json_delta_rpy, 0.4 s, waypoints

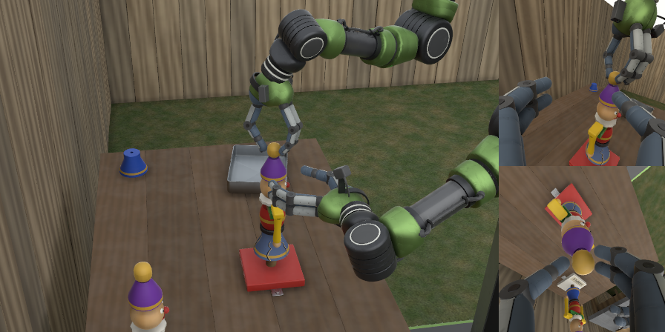R 556 -6 328, -3 22 -97, -84 52 14, 30, tips 0 -24 145, 12 24 146, -12 24 146. L 548 132 329, 62 -79 0, -79 -62 0, 75, tips 0 47 146, 12 -45 147, -12 -45 147. Base. Camera 788 1139 991, -13 -84 -52, -99 15 0

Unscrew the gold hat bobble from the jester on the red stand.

{"right": {"position": {"x": -0.3, "y": 1.0, "z": 0.0}, "rotation": {"roll": 0.0, "pitch": -0.7, "yaw": -50.4}, "grip": 0.15, "thumb": {"thumb_x": 0.0, "thumb_y": 7.6, "thumb_z": 1.1}, "index": {"index_x": 0.0, "index_y": -4.0, "index_z": 0.0}, "middle": {"middle_x": 0.0, "middle_y": -4.0, "middle_z": 0.0}}, "left": {"position": {"x": 0.3, "y": 0.7, "z": -0.2}, "thumb": {"thumb_x": 0.0, "thumb_y": 0.3, "thumb_z": 0.0}, "index": {"index_x": 0.0, "index_y": -0.4, "index_z": 0.0}, "middle": {"middle_x": 0.0, "middle_y": -0.4, "middle_z": 0.0}}, "base": {"forward": 0.1, "left": 0.1, "turn_left": 0.0}}
